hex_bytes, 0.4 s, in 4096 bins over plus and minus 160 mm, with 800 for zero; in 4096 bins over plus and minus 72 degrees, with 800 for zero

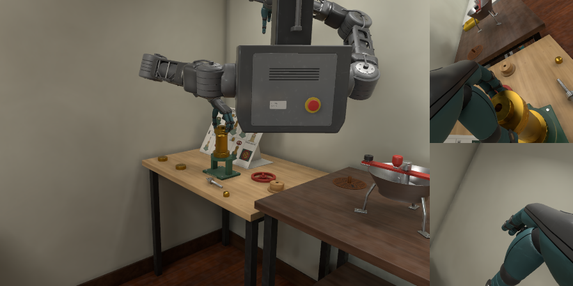R 229 -130 1642, 0 85 52, 20 -51 84, 96, tips 15 -12 123, 21 106 124, 4 106 125, -13 107 122. L 32 338 1583, 0 100 0, -75 0 66, 61, tips 15 -9 124, 24 -85 125, 6 -84 125, -10 -43 55. Base. Camera 564, 0 25 97, 100 0 0

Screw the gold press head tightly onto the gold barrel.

8008008008008008000008008008008008008008008008008008008008027FF83880080080084A7F689282680B7CC8007FF7CA80E800800800800800800
